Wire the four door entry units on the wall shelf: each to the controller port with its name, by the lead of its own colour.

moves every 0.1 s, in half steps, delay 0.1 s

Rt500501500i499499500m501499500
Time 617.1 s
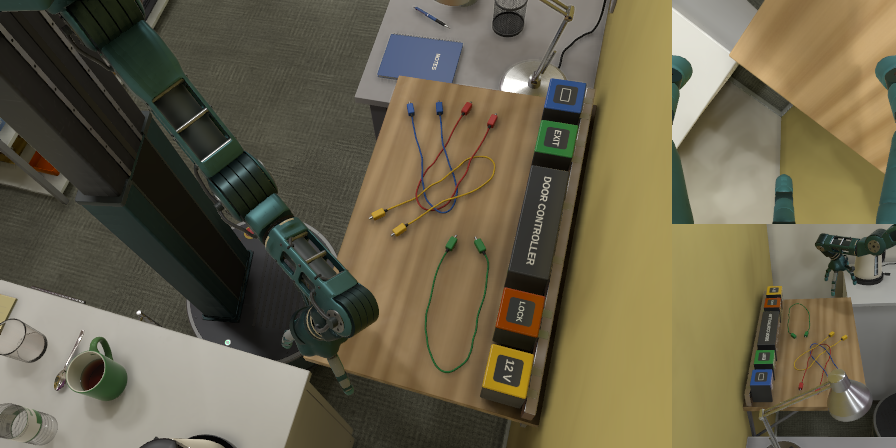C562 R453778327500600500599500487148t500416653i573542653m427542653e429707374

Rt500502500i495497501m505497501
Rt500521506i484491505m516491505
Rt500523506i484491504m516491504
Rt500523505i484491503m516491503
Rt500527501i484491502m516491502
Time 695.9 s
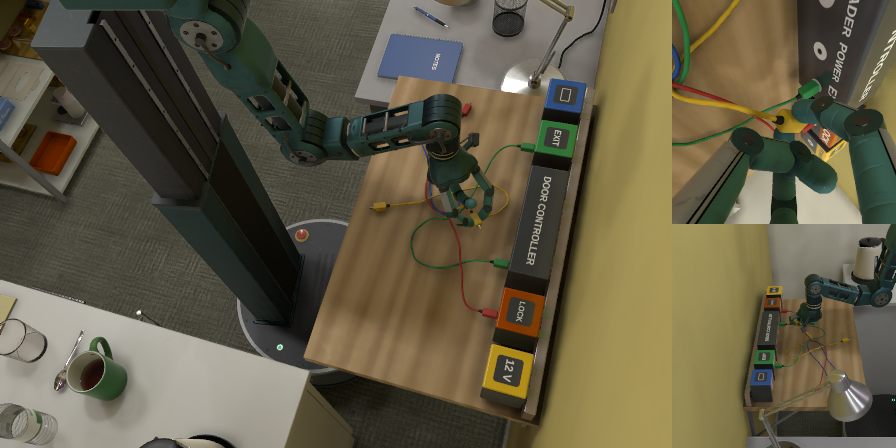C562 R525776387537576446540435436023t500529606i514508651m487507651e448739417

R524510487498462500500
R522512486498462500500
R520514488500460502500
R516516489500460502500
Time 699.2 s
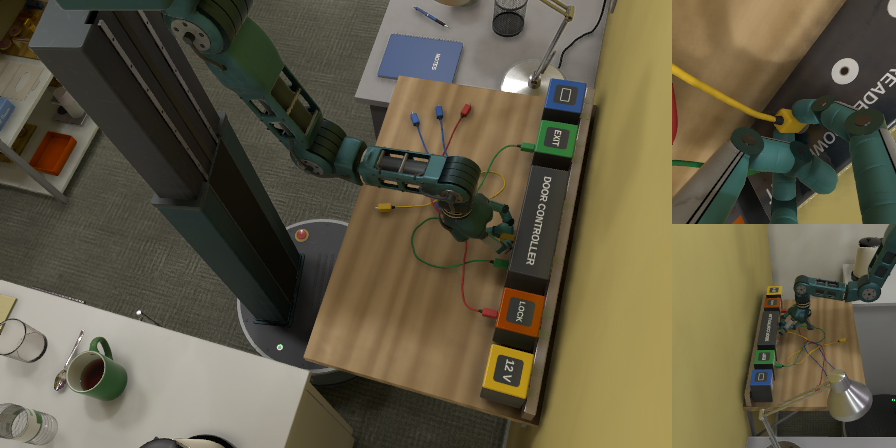C562 R538789381563577490576436487023t500529606i514508651m488507650e455737410

R500498500
R498498500
hold
hold
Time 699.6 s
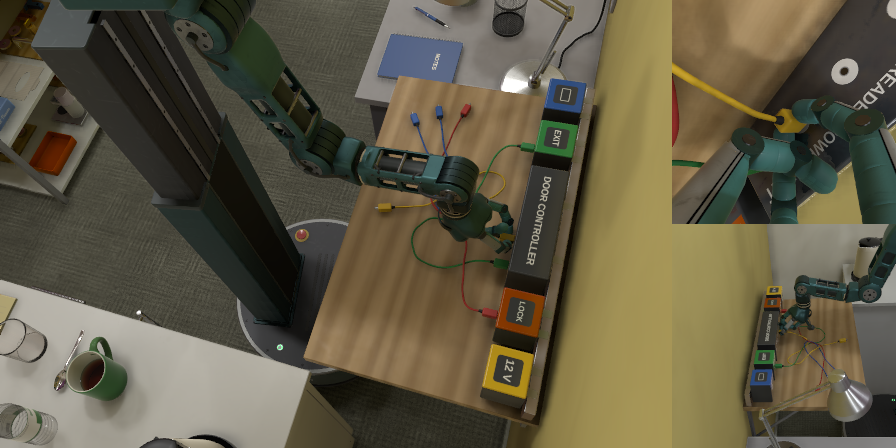C562 R538789381563577490576436488023t500529606i514508651m488507650e454737410

Rt500500499i504502499m495503499
Ri506504499m494504499
Rt500500501i506504499m494504499
Ri506504498m494504498
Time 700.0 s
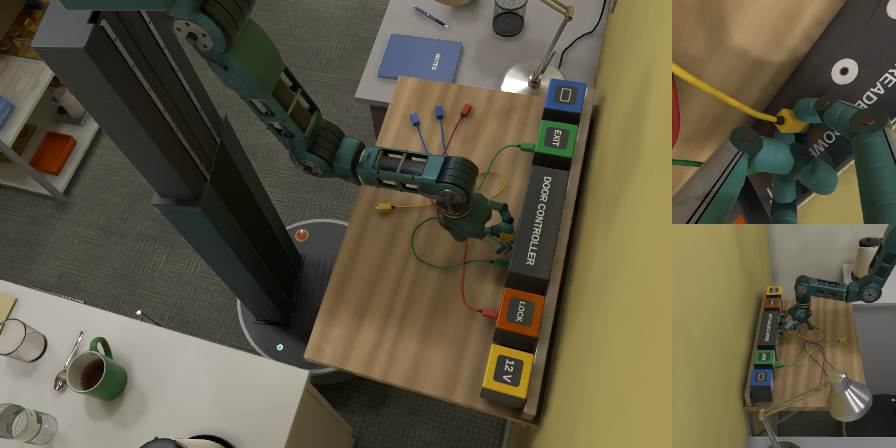C562 R538788381563577489576436488027t500529605i517510651m485509650e454737410

Ri510506501m490506501
Ri509505502m488507503
Ri506503502m486508504
Ri502501501m485508503
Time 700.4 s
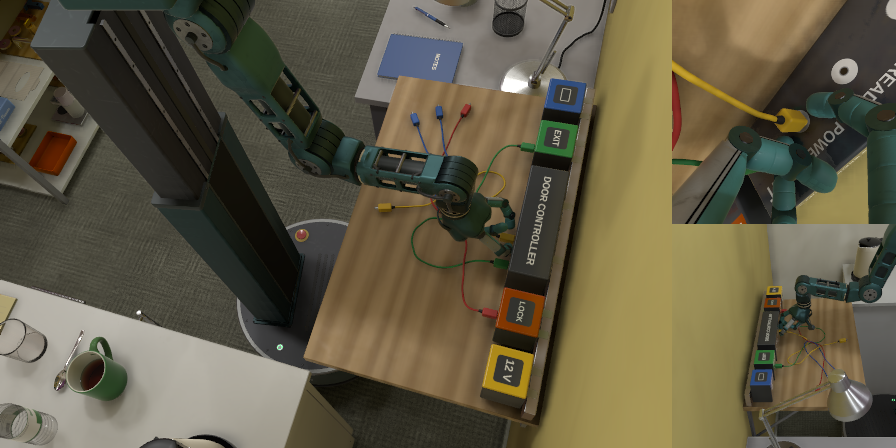C562 R537788381563577490576436488043t500529607i528516651m476514650e453737410

R504500497m485508503
Rm486508503
hold
Rm489506503
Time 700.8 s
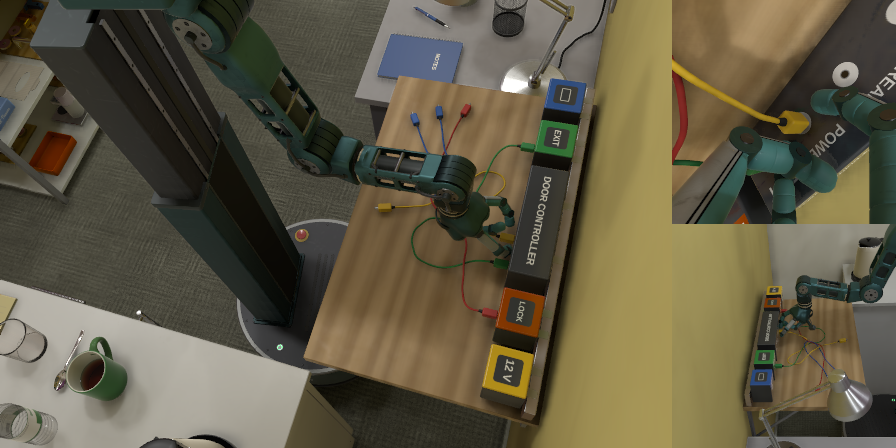C562 R537789382563577490576436488047t500529607i529517652m472516650e453737410

R507496495m491505503
R504486497500508498500m492504503
R498474500498518498500m493504503
R495472507498526498500m494503503
R490476510500534498500m498501502
